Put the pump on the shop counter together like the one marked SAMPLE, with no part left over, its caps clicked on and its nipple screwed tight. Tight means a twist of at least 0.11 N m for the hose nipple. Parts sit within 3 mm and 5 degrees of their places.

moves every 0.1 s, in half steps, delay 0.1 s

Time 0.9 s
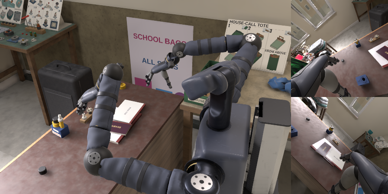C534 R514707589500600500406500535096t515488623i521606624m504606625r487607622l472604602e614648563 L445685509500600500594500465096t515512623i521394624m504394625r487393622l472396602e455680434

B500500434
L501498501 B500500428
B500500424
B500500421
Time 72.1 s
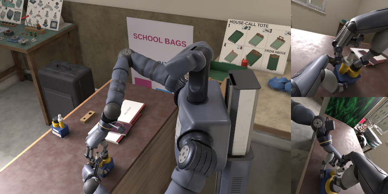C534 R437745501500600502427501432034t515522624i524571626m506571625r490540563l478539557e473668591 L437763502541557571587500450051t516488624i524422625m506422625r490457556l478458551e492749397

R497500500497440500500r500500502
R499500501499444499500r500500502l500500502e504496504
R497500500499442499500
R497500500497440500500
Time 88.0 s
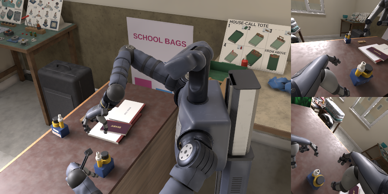C534 R437717514500600500402500520062t515508624i524586625m506585625r490540566l478540560e473665589 L426748484533577555586500448086t515504624i524403626m506403626r490460566l479461559e484734388

hold
hold
hold
hold
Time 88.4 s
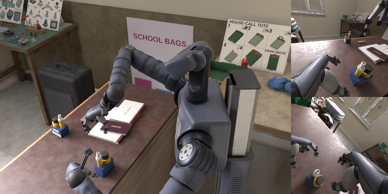C534 R437717514500600500402500520062t515508624i524586625m506585625r490540566l478540560e473665589 L426748484533577555586500448086t515504624i524403626m506403626r490460566l479461559e484734388

done
